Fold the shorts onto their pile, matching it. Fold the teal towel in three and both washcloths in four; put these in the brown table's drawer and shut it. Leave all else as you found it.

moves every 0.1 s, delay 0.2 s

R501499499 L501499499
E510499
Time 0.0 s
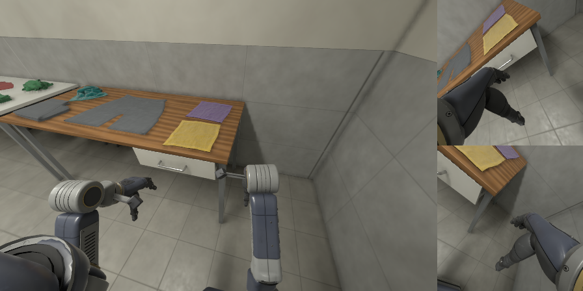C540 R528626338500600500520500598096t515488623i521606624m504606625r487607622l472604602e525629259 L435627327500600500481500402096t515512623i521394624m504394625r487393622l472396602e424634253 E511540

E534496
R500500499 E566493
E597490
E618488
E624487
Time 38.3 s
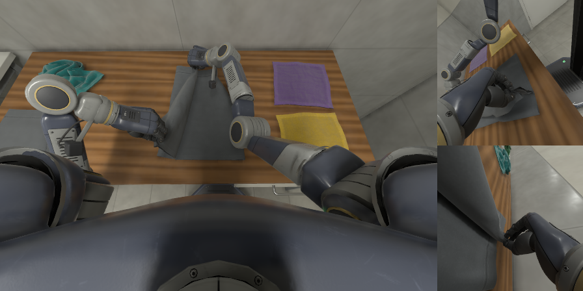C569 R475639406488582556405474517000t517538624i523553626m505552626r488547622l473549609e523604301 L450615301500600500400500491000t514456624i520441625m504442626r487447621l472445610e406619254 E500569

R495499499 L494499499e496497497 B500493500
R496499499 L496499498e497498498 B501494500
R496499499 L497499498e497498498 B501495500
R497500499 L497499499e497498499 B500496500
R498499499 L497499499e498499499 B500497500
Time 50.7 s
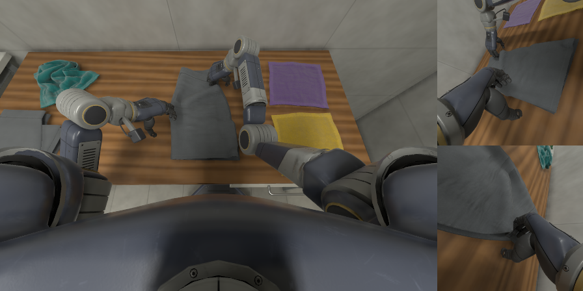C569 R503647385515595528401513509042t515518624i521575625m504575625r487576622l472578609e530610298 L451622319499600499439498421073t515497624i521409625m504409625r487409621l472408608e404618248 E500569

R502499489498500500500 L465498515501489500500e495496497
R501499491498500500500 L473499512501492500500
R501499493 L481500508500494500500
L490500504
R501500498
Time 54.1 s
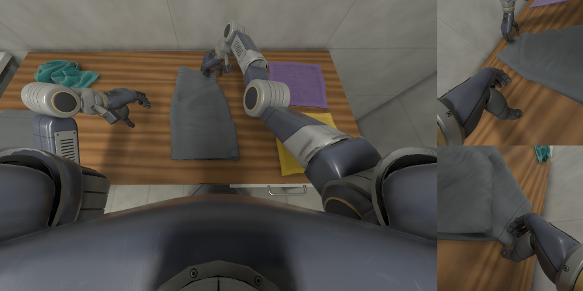C569 R496647402515596525401514508042t515518624i521575625m504575625r487576622l472578609e532586316 L430621328500600500458500409073t515497624i521409625m504409625r487409621l472408608e401615245 E500569

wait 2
R499499499501500500500
R497499501502500500500
R495499504504500500500
R494498505505499500500
R494499505506499499500
R494499505506499499500
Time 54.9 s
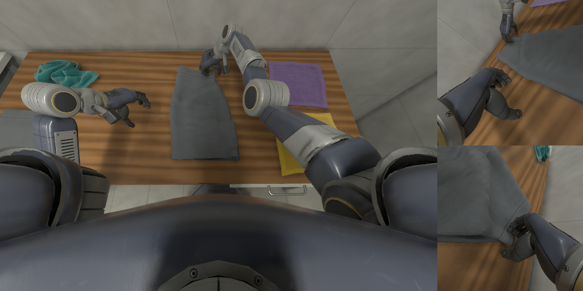C569 R494647404516594529401514508042t515518624i521575625m504575625r487576622l472578609e531585316 L430621328500600500458500409073t515497624i521409625m504409625r487409621l472408608e401615245 E500569

R495500503504499500500
R497499502
R500499500501500500500
hold
hold
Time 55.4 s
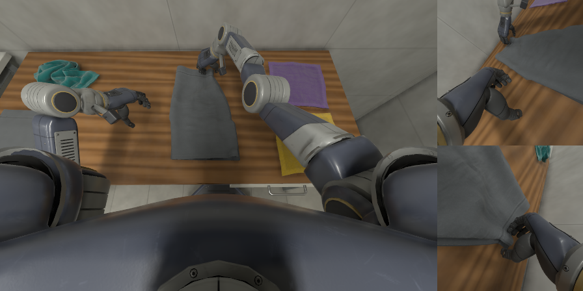C569 R491647407516592536401514508042t515518624i521575625m504575625r487576622l472578609e530583317 L430621328500600500458500409073t515497624i521409625m504409625r487409621l472408608e401615245 E500569

hold
R501491496502502502500t500492500i500508500m500508500r500509500l500508500
R502483493503505503500t500484500i500515500m500515500r500515500l500515499
R503479489503508503500m500514500r500514500
R505476486503510504500
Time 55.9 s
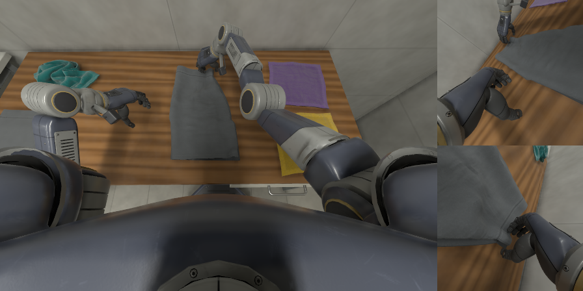C569 R491645406515592537401512511049t515515625i521579626m504579625r487580622l472582609e529587315 L430621328500600500458500409073t515497624i521409625m504409625r487409621l472408608e401615245 E500569

R508478484501513504500
R510480484498514504500r500501500
R514482485497515504500
R517484484497515504500e496511487
R521485483497515503500e497511488
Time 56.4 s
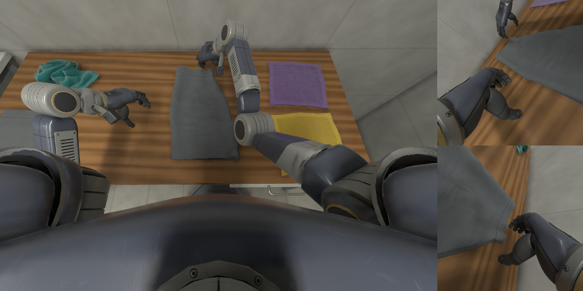C569 R494633399517592535406505533073t515502624i521590625m504590625r487591622l472593608e526603304 L430621328500600500458500409073t515497624i521409625m504409625r487409621l472408608e401615245 E500569

R524486482497515503500e500511489
R527487482497515504500e502511490
R530488482497514504500e503510491
R534490481497514503500e504509491
R537491480497515503500
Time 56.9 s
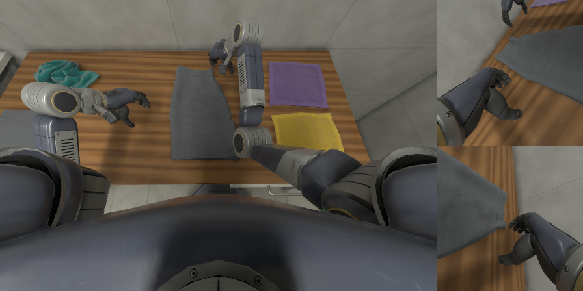C569 R507626389518595525419501558073t515502624i521590625m504590625r487591622l472593608e526610296 L430621328500600500458500409073t515497624i521409625m504409625r487409621l472408608e401615245 E500569

R541492479497515504500
R543493478496514504500
R542495479497513503500
R539497482497512503500
R533499485497510502500
